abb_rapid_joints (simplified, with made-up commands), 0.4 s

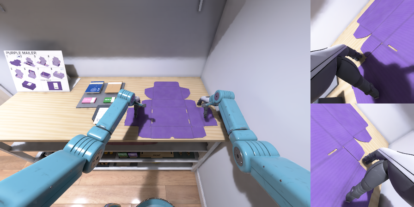R joints 45 12 -4 54 17 -60 -9, 639 -309 820, -5 0 -100, 100 6 -5, 96, tips 15 -12 123, 21 106 124, 4 106 125. L joints 47 -2 -21 54 3 -60 18, 639 120 821, -5 0 -100, -100 5 5, 96, tips 15 12 123, 21 -106 124, 4 -106 125. Torso joints 340. Base. Head 0 46. Camera 138 0 1397, 70 0 -72, 0 -100 0
T_ROB_R: MoveAbsJ [45.4,12.5,-3.9,54.0,17.0,-59.9,-8.6], v10, fine, tool0;
T_ROB_R: g_MoveTo 96.0;
T_ROB_R: Set_thumb [15.1,-12.1,123.1];
T_ROB_R: Set_index [21.2,105.7,124.2];
T_ROB_R: Set_middle [4.1,106.4,125.3];
T_ROB_L: MoveAbsJ [47.4,-1.7,-21.4,53.5,2.9,-60.4,17.6], v10, fine, tool0;
T_ROB_L: g_MoveTo 96.0;
T_ROB_L: Set_thumb [15.1,12.0,123.1];
T_ROB_L: Set_index [21.2,-105.7,124.2];
T_ROB_L: Set_middle [4.1,-106.2,125.3];
Set_torso [340.0];
Set_base [0.0,0.0,0.0];
Set_head [0.0,45.9];

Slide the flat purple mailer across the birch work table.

T_ROB_R: MoveAbsJ [45.9,12.2,-4.0,51.7,17.1,-58.1,-9.1], v30, fine, tool0;
T_ROB_R: Set_thumb [15.0,-12.0,123.1];
T_ROB_R: Set_index [21.2,105.6,124.3];
T_ROB_R: Set_middle [4.0,106.3,125.3];
T_ROB_L: MoveAbsJ [47.7,-2.1,-21.5,51.3,2.7,-58.6,17.7], v30, fine, tool0;
T_ROB_L: Set_thumb [15.1,11.9,123.1];
